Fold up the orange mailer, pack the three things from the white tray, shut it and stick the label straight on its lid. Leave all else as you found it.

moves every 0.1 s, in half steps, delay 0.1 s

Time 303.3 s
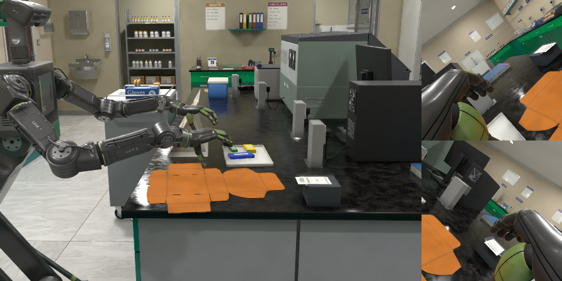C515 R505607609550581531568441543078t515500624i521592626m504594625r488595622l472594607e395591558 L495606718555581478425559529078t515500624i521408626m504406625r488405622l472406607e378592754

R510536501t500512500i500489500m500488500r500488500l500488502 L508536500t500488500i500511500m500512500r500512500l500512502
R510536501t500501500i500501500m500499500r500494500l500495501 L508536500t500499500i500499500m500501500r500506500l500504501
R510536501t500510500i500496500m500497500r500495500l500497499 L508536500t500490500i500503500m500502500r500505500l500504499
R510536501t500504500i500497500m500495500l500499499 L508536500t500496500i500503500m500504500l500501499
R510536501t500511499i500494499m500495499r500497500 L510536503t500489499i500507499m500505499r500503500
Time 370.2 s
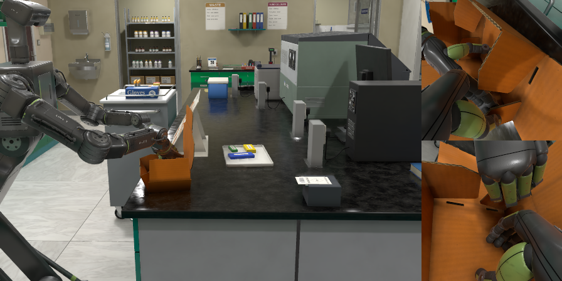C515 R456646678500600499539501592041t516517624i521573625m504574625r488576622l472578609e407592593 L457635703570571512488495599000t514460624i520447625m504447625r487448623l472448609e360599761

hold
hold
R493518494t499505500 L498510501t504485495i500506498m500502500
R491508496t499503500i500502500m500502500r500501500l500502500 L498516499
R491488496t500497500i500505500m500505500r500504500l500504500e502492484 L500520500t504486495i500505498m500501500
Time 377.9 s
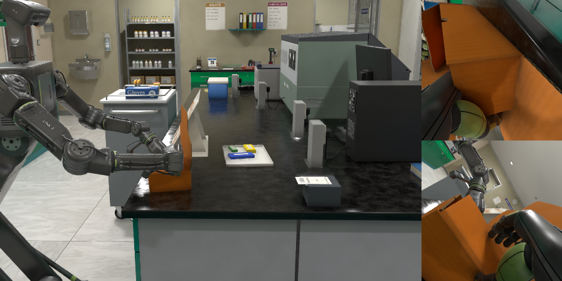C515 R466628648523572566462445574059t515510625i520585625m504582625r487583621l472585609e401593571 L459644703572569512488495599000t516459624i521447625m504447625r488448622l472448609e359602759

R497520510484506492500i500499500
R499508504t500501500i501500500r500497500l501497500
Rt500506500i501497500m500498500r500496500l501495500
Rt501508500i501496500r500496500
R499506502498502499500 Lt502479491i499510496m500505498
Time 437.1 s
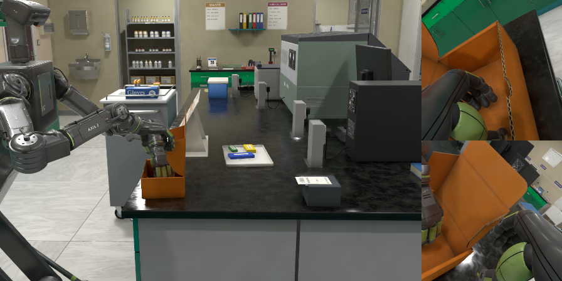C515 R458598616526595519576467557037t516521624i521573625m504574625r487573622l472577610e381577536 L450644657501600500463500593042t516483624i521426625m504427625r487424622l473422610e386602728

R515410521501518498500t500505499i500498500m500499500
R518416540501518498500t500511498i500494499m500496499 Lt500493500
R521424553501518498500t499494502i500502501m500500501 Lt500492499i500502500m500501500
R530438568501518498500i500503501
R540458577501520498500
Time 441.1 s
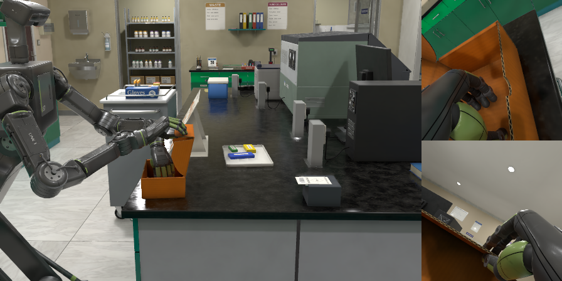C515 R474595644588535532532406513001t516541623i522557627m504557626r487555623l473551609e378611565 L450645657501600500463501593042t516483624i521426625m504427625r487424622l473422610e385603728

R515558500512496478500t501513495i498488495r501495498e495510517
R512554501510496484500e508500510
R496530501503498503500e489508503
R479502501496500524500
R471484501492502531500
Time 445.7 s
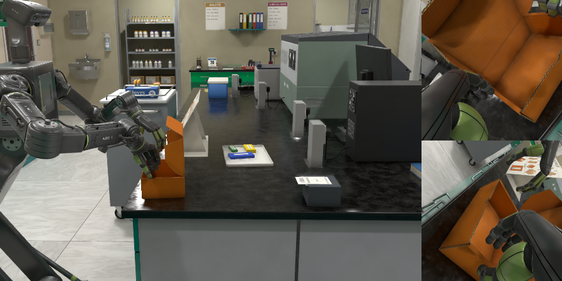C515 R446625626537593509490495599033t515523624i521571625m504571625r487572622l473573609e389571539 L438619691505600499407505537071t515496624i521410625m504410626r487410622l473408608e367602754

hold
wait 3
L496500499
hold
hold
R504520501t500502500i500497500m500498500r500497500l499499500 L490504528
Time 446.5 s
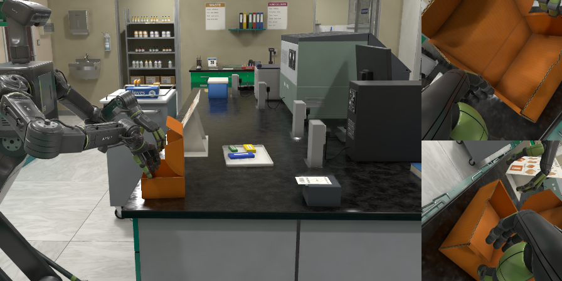C515 R446625626537593509490494599033t515523624i521571625m504571625r487572622l473573609e389571538 L438619690505600499407505538071t515496624i521410625m504410626r487410622l473408608e367602754

R512540501t500505500i500495500m500495500r500495500l499496500 L484506560
R514548502 L479506579
R516546500t500506499m500499500r500495500l500494500e509514515 L477506587
R512540501t500503500i500497500m500497500 L478504589
R510530501t500507498i500496499m500498499r500495500l500494500 L478502589
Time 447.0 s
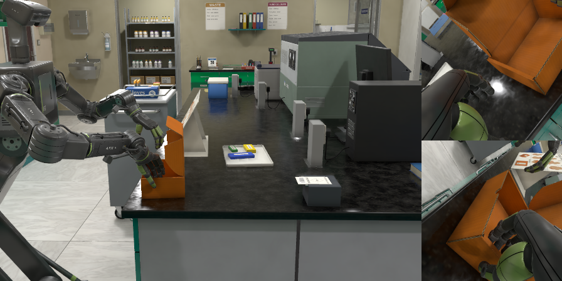C515 R450636627537593509490495599022t515529624i521566625m504567625r487565622l472567610e390576542 L433620711505600499408506538071t515496624i521410625m504410626r487410622l473408608e352594769

R504518501t500502500i500495500m500496500r500495500l500495500 L476500589
Rt500503500i500495500m500496500r500495500l500494500 L476498589
Rr500495500l500494500 L474498588
R498500499500502500500t500502501i500495500m500495500r500495500l500494500 L474498584499498502500
R503500497500504500500t500503500i500495500m500495500r500495500l500494500 L478498567499488502500
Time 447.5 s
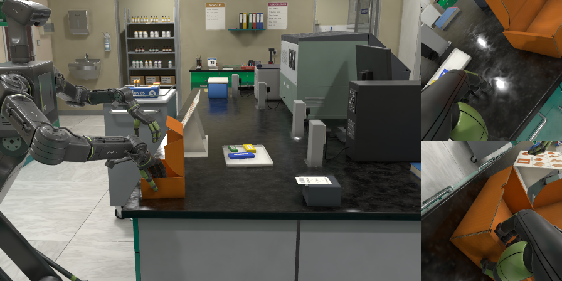C515 R450639627537593509491494599011t515533624i521559625m504561625r487558622l472558610e391577543 L426619735505600499407505537071t515496624i521410625m504410626r487410622l473408608e335575781

R510502494500508500500t500504500i500495500m500495500r500494500l500495500 L483498547500478500500
R515502490500510500500t500499500i500495500m500495500r500500499l501499499 L486498529500472500500
R517502490500512500500i500499500m500495500l501500499 L489500524499468502500
R520502489500514500500m500495500 L490500522499466502500
R523502490500514500500t500510497i499495498m500499499r500499500 L490500520501466502500
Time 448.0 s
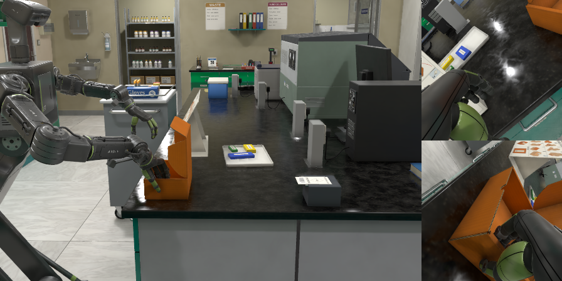C515 R454639625537593505500495600008t515531625i521555626m504554626r487556621l473556609e391577543 L423619745505600499401505512071t515496624i521410625m504410626r487410622l473408608e329566784

R526502488501516498500t502522493i499489496m500497498 L489500520501466502500e495484505
R526502488501518498500t504532487i499484493m500494496r501497499l500499500 L489500520500466500500e495484503
R526500488500518500500t504532486i499483493m500492496r501496498 L487498519500468500500
R528500489500518500500i498481492r501496498l500498499 L488498522499468502500
R530502489500520500500i495483492m501492496 L488500522499466502500
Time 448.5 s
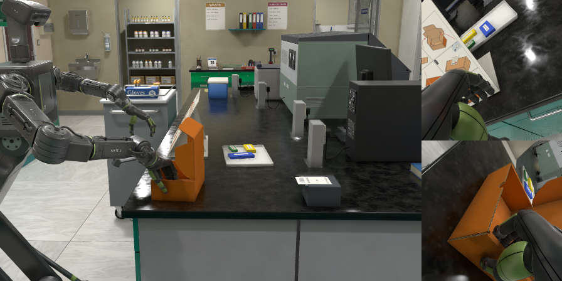C515 R462639621538593499516495599004t516534624i525552626m503554625r488555621l473556609e392577544 L420618751504600500402504480071t515496624i521410625m504410626r487410622l473408608e328563785

R532502490500520500500r500497499 L487500519499466502500
R529500491500520500500i499480491 L487498519501468502500
R529500491500520500500 L487498519501468502500
R531500494501518498500 L485498519500468500500
R529500493501516498500 L485498519500468500500
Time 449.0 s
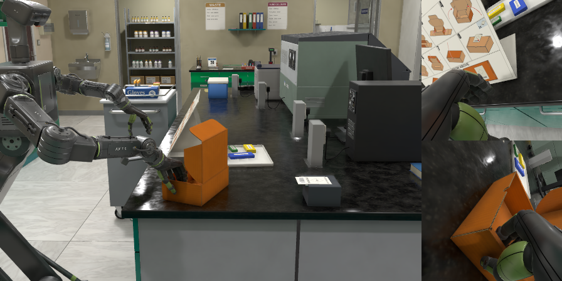C515 R470639619537593492534495594003t516536624i520554626m504554625r488554621l473554608e394578547 L417618756503600501413503451071t515496624i521410625m504410626r487410622l473408608e328566784

R527500493500516500500 L483498518499466502500
R526500495500516500500 L483498516499466502500
R524500496501514498500 L483498516501468502500
R519502497499512498500 L481498516501468502500
R518500496498512499500 L481498516499468502500
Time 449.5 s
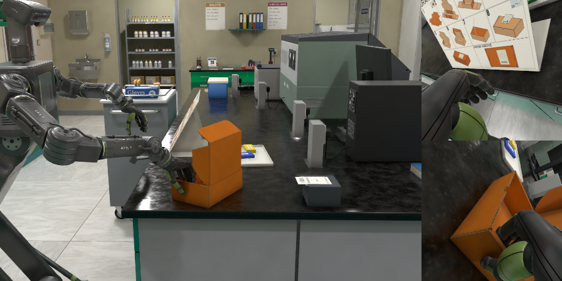C515 R477639618536593487547495588003t516536624i520554626m504554625r488554621l473554608e397580551 L412617761501600501433501426071t515496624i521410625m504410626r487410622l473408608e329571783

R514500495500510500500t502522491i499484493m500494497l500501500 L482498514499468502500
R507500498t500508498i500495498m500498499r500499500l500500501 L480496513499468502500
Rt500499500i501501500m500501500r500501500l500501500 L478496513499468502500
Rt501497500i501503500m500503500r500503500l500503500 L478496513502466501500
Rt500496500i500505500m500505500r500504500l500505500 L480498511502468501500
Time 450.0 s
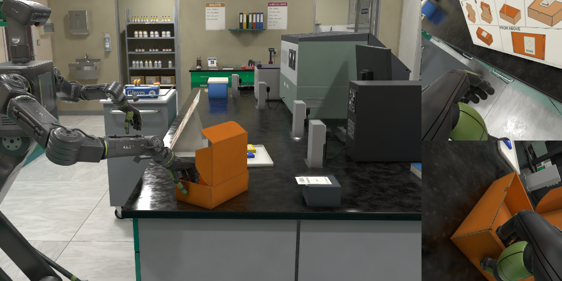C515 R479639617535593485551495586008t516533624i520557626m504556625r487555621l473556608e397580552 L407616765500600500459500409071t515496624i521410625m504410626r487410622l473408608e331576781

Rt500486500i500517499m500513500r500511500l499514501 L486500505499482502500
Rt500489500i500514499m500513500
Rt500494500i501509499r500510500l500511500
Ri501501500r500506501 L500502500500500500500
R498498499
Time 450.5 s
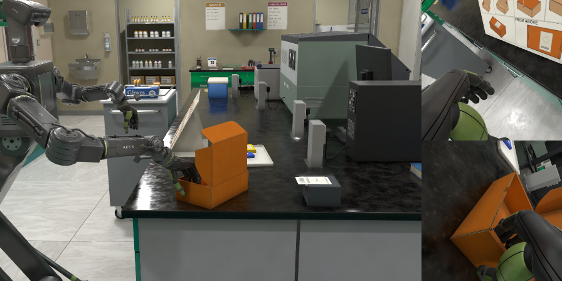C515 R479639617535593485551495586033t515523624i521571625m504570625r487568621l472571609e397580552 L406615766499600500467500406071t515496624i521410625m504410626r487410622l473408608e332578781

R495478503t500501500r500502500 L498500499
R490452506
R485430510
R479420509t500494500i500506500m500506500r500506500l500506500e503464482
R470438496506504502500t499487500i500513500m500513500r500513500l500513500
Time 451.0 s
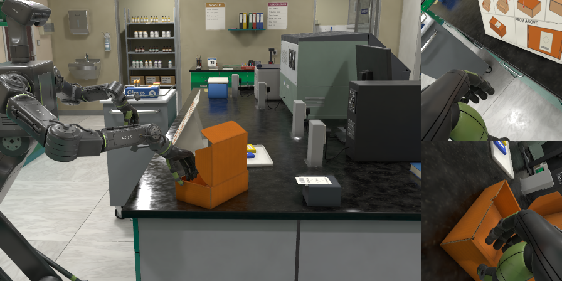C515 R476624619535592485551494586034t515522624i521571626m504571625r487572621l473573609e398575549 L405615766499600500467500406071t515496624i521410625m504410626r487410622l473408608e332578781

R458464485514508504500l500512500
R452478477518510503500 L499500498
R453480475518510503500
R455478476517512505500
R458480480515510504500
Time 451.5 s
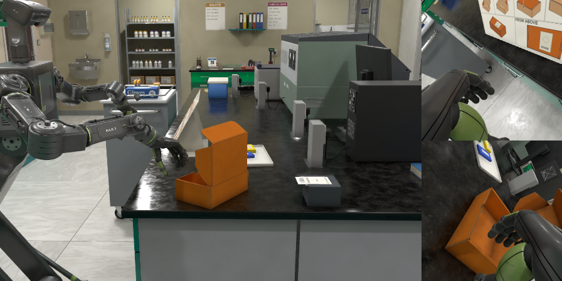C515 R465616614532595496559483579058t514510624i521583625m504583625r487583621l473585609e387572538 L405615766499600500467500406071t515496624i521410625m504410626r487410622l473408608e332578781

R472488488510506503500
hold
hold
hold
hold
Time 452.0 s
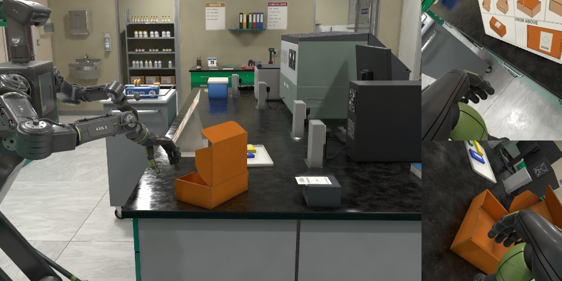C515 R461614612531595499561481577058t514510624i521583625m504583625r487583621l473585609e384571535 L405615766499600500467500406071t515496624i521410625m504410626r487410622l473408608e332578781

hold
B500500498
B501501491
B503503481
B505504471
R500502500 B507506463
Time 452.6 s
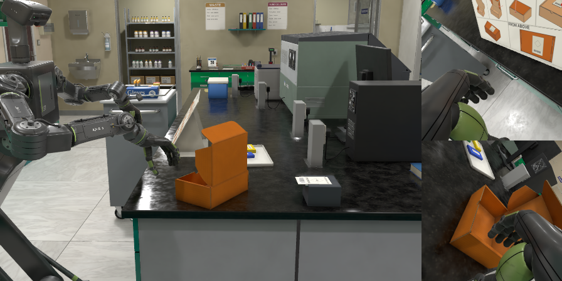C515 R460614606531595498565481573058t514510624i521583625m504583625r487583621l473585609e379571533 L412615762499600500462500407071t515496624i521410625m504410626r487410622l473408608e340578781

B509507454
B510508446
B510508439
B511509433
B513510428
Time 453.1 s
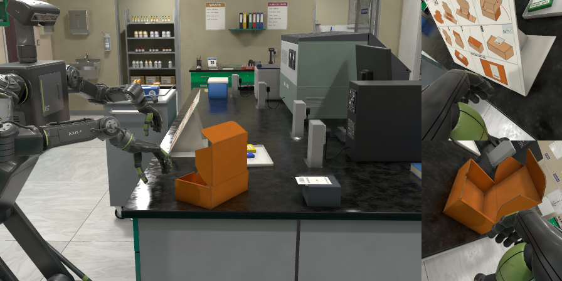C515 R453614583530595491579481558058t514510624i521583625m504583625r487583621l473585609e358571529 L439615746499600500443500418071t515496624i521410625m504410626r487410622l473408608e372578780

B514510424
B514510422
B514511421
B514511420
B514511421
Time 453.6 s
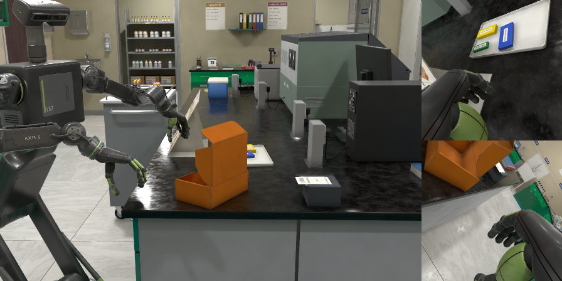C515 R435615555526595483593481532058t514510624i521583625m504583625r487583621l473585609e328571531 L470615714499600500421500438071t515496624i521410625m504410626r487410622l473408608e416578766

B513510424
B513510427
B512509431
B511509437
B510508445
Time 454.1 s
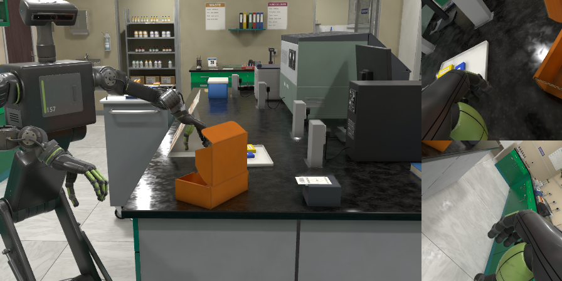C515 R412615534520595477598481506058t514510624i521583625m504583625r487583621l473585609e302571540 L488615678499600501408500461071t515496624i521410625m504410626r487410622l473408608e450578743

B509507452
B507505459
B505504469
B503503479
B502502488
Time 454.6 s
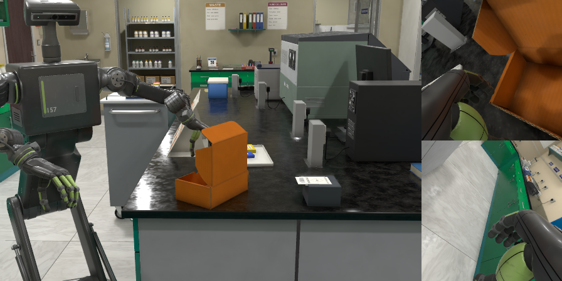C515 R398615526517595474598481492058t514510624i521583625m504583625r487583621l473585609e290571547 L494615658499600501403500475071t515496624i521410625m504410626r487410622l473408608e465578728

hold
hold
hold
hold
L514508535500484500500t500501500r500499500l500499500e504450526
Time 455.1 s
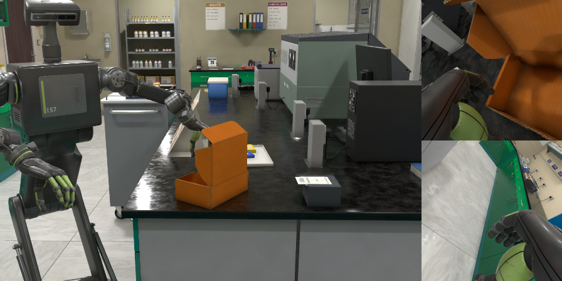C515 R397615526516595474598481491058t514510624i521583625m504583625r487583621l473585609e290571548 L494615657499600501403500475071t515496624i521410625m504410626r487410622l473408608e466578727

L528514567499470498500e498422547
L533512579499466496500e483452547
L531514577499466498500e471496540
L533514579499464498500e461524537
L532514581499464496500e459536530
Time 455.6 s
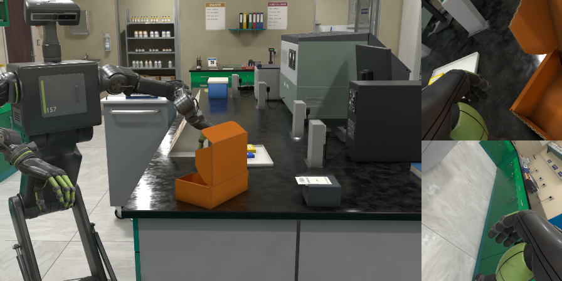C515 R397615526516595474598481491058t514510624i521583625m504583625r487583621l473585609e290571548 L503619677501600499415501447071t515497624i521410625m504410626r487409622l473409608e460570738

L532514581499464496500e460534525
L533514579499464498500
L533514577499464498500
L533516577501464496500
L531514579501464496500
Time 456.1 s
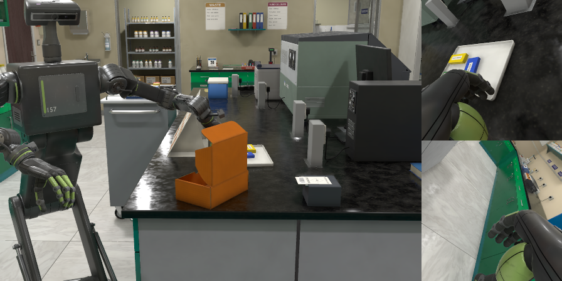C515 R397615526516595474598481491058t514510624i521583625m504583625r487583621l473585609e290571548 L512623699504600498438501422071t515497624i521410625m504410626r487409622l473409608e451579743

L531514579499464496500e485510509
L533514577499466496500e490504506
L533514577499466498500e496506501
L533514577499464498500e501504498
L533514577499464496500
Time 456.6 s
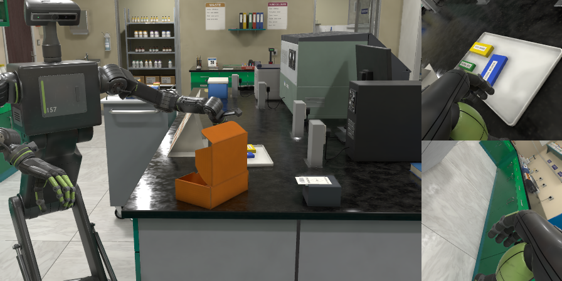C515 R397615526516595474598481491058t514510624i521583625m504583625r487583621l473585609e290571548 L521627720507600499467501405071t515497624i521410625m504410626r487409622l473409608e449581744

L534512575499464496500
L531514577501464496500
L531514577501466496500
L533514577499466496500e524488486
L533514577499466498500e530482481
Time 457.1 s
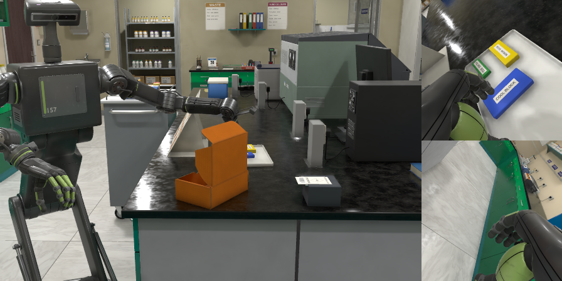C515 R397614526516595474598481491058t514510624i521583625m504583625r487583621l473585609e290571548 L530630742510600500501500400071t515497624i521410625m504410626r487409622l473409608e453580741

L530512572499468498500e535482476
L517508544501478498500
L505502514
hold
hold
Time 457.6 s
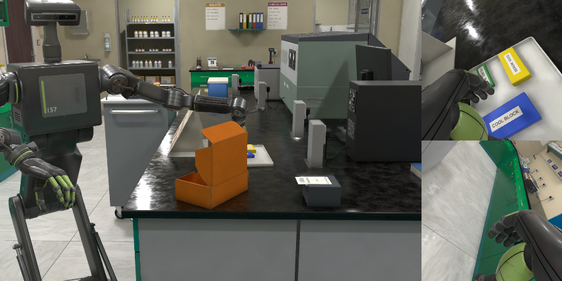C515 R397615526516595474598481491058t514510624i521583625m504583625r487583621l473585609e290571548 L535632752511599501517500401071t515497624i521410625m504410626r487409622l473409608e458578737

hold
hold
hold
L499502498
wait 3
Le497512495
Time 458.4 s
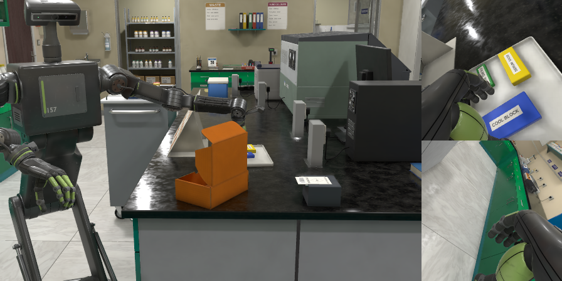C515 R397614526516595474598481491058t514510624i521583625m504583625r487583621l473585609e290571548 L535632751511599502517500401071t515497624i521410625m504410626r487409622l473409608e458578737

Le494534484
L500498500e493548473
L500500500501500498500e494548469
Le497546466
Le500544461
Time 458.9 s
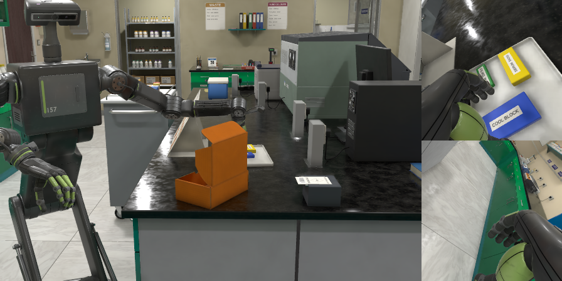C515 R397614526516595474598481491058t514510624i521583625m504583625r487583621l473585609e290571548 L535632751511599501516500401071t515497624i521410625m504410626r487409622l473409608e457589730

Le501540457
Le504536453
L500500500e505532450
Le508526448
Le507518456
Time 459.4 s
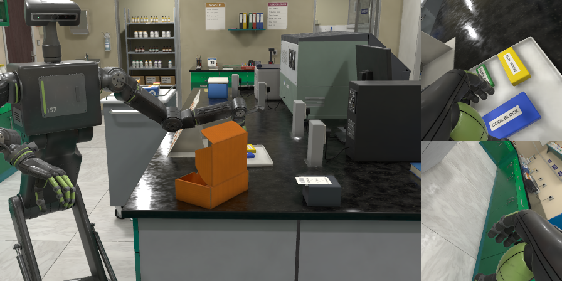C515 R397615526516595474598481491058t514510624i521583625m504583625r487583621l473585609e290571548 L535632751511599501516499401071t515497624i521410625m504410626r487409622l473409609e458598717

hold
L498500501
L498500501
hold
hold
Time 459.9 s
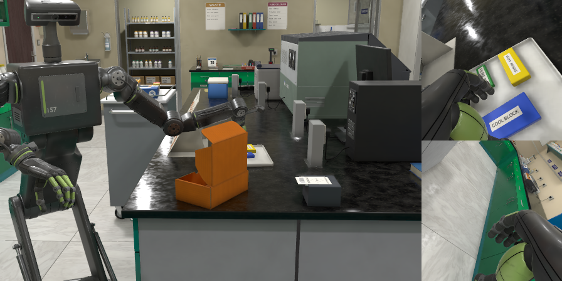C515 R397615526516595474598481491058t514510624i521583625m504583625r487583621l473585609e290571548 L535632751511599502516500401071t515497624i521410625m504410626r487409622l473409609e458599715

L502514501
L508532502
L508544502
L504544501
L498538499
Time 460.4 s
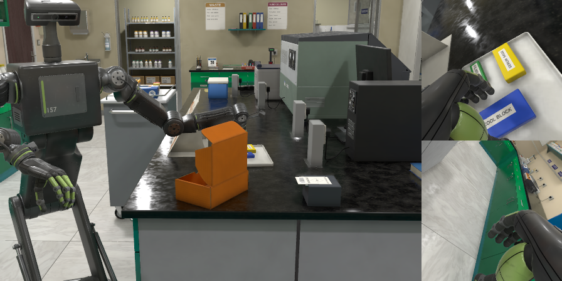C515 R397615526516595474598481491058t514510624i521583625m504583625r487583621l473585609e290571548 L536640752511599502516500401071t515497624i521410625m504410626r487409622l473409609e459599713

L498526499
L498514499
hold
L498502499
Lt500494500i500505500m500505500r500505500l500505501
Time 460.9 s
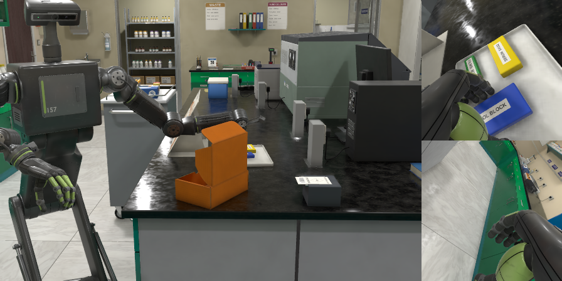C515 R397615526516595474598481491058t514510624i521583625m504583625r487583621l473585609e290571548 L536644751511599502516500401071t515497624i521410625m504410626r487409622l473409609e459600713

Ll500505501
Li500505500m500505500r500505500l499504500
Lt500495500i500505500m500505500r500505500l499499499
Lt500495500i500505500m500505500r500505500l499497498
Lt500495500i500505500m500505500r500505500l499497498
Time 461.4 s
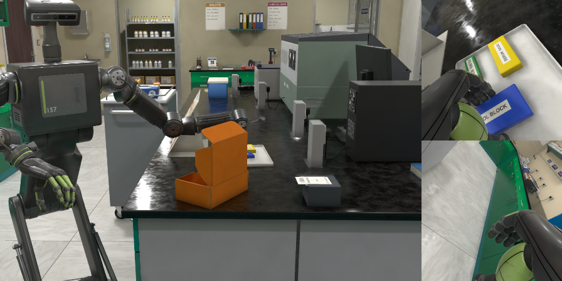C515 R397615526516595474598481491058t514510624i521583625m504583625r487583621l473585609e290571548 L536644751511599502516500401056t515489624i521418625m504418626r487417622l474418611e459600713

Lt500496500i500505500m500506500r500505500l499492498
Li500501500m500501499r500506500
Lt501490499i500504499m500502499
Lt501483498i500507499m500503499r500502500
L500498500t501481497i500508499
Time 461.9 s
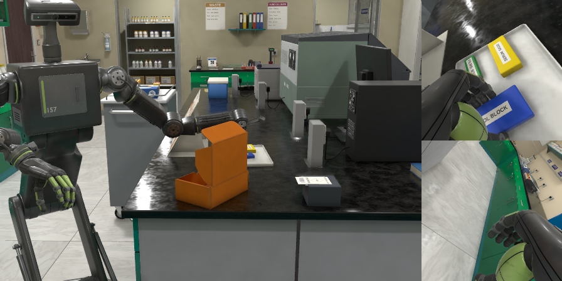C515 R397615526516595474598481491058t514510624i521583625m504583625r487583621l473585609e290571548 L536644751511599502516500401052t516487624i521420625m504420625r487422622l472410609e459600713

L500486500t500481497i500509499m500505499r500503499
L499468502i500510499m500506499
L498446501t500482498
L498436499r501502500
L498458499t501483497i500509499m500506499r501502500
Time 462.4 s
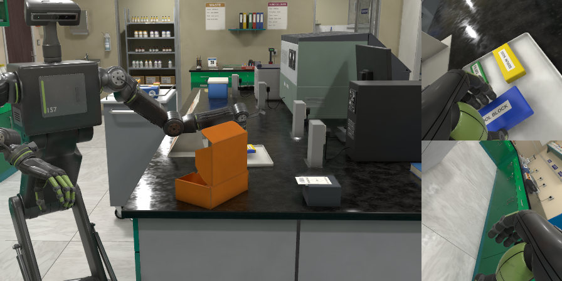C515 R397615526516595474598481491058t514510624i521583625m504583625r487583621l473585609e290571548 L536633751511599502516500401031t515473623i521428624m504425624r487424621l472410609e459599714

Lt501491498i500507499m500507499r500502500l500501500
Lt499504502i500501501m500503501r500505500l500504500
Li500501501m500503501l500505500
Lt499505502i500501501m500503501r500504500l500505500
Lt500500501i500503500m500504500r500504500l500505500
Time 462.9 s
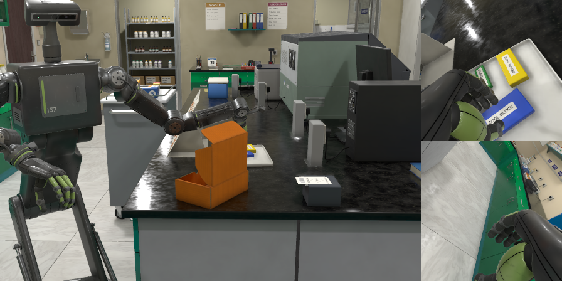C515 R397615526516595474598481491058t514510624i521583625m504583625r487583621l473585609e290571548 L536632751511599502516500401026t515472624i521432625m504431625r488429621l473415609e460598714

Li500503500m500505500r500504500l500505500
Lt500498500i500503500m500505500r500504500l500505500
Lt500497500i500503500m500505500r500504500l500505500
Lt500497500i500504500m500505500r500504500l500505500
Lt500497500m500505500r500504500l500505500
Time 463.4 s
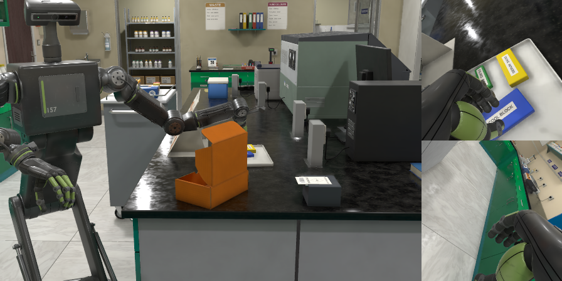C515 R397615526516595474598481491058t514510624i521583625m504583625r487583621l473585609e290571548 L536632751511599502516500401016t515469624i521437625m504438625r488435621l473423609e460598714

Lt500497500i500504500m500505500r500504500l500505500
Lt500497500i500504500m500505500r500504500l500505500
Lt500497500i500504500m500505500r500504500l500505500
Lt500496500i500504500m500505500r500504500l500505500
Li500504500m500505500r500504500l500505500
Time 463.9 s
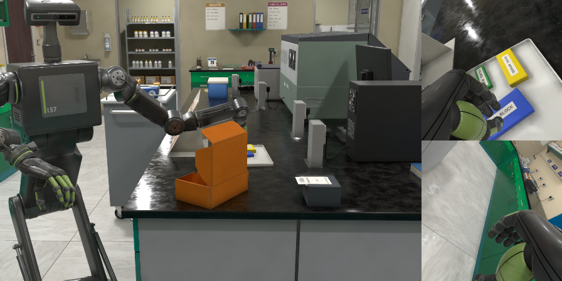C515 R397615526516595474598481491058t514510624i521583625m504583625r487583621l473585609e290571548 L536632751511599502516500401005t516465624i521443625m504446625r488441621l473431609e460598714

Lt499496500i500504500r500504500l500505500
Lt499496500i500504500r500504500l500505500
L500508506499492502500t500512500i500487500m500486500r500488500l500495500
L500520516498478506500t500525500i500473500m500473500r500480500l500484500
L499522518498478508500t500534500i500466500m500468501r500467500l499476500
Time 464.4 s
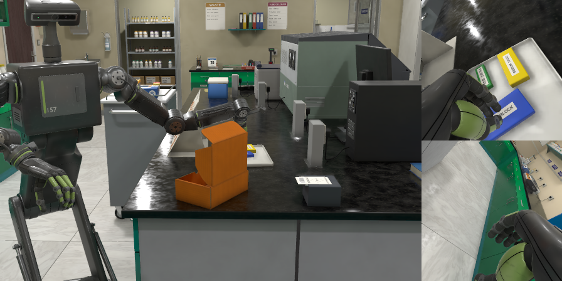C515 R397615526516595474598481491058t514510624i521583625m504583625r487583621l473585609e290571548 L536634753509600502524500403021t515472625i521434626m504436626r488434622l472429609e462595713

L499512510501488504500t500524500i500476500m500479500l499480499
L499514504m500485499r500486500l501488499
L498528499500500500500r500495500l501496499
L498538499l501498500
L498536499
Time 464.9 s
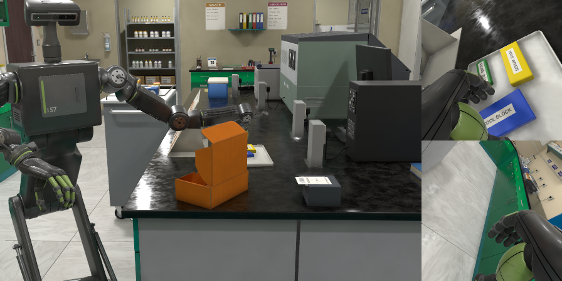C515 R397615526516595474598481491058t514510624i521583625m504583625r487583621l473585609e290571548 L536640754506600502529500404070t515496625i521411626m504410625r488410622l472408608e465593712

L498526499
L498516499
L500508500
hold
hold
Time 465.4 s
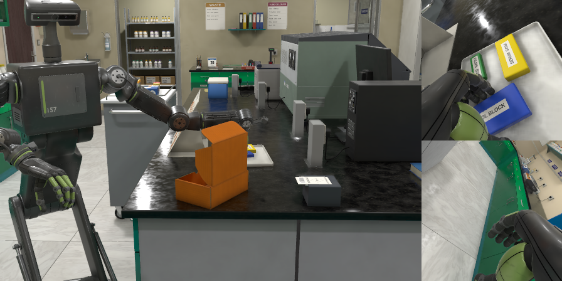C515 R397615526516595474598481491058t514510624i521583625m504583625r487583621l473585609e290571548 L536644754506600502529500404071t515496625i521411626m504410625r488410622l473410609e465593712

Lt500496500i500504500m500505501r500504500l499504500
Ll499504500
Li500504500m500505500r500504500l499503500
Lt500497500i500504500m500505500r500505500l500499499
Lt500497500i500504500m500505500l499497498
Lt500497500i500504500m500505500r500505500l499497498
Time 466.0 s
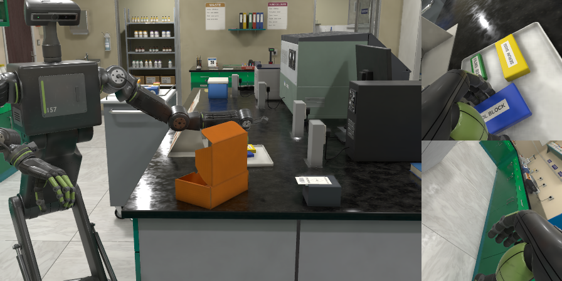C515 R397615526516595474598481491058t514510624i521583625m504583625r487583621l473585609e290571548 L536644754506600502529500404060t515492625i521416626m504416625r488416622l473418611e465593712

Lt500496500i500505500m500505500r500505500l499492498
Lt500496500i500505500m500505500r500505500
Lt500501500i500505500m500505500r500505500
Lt500497500i500502500m500501500r500505500
Lt500488499i500504499m500501499r500501499
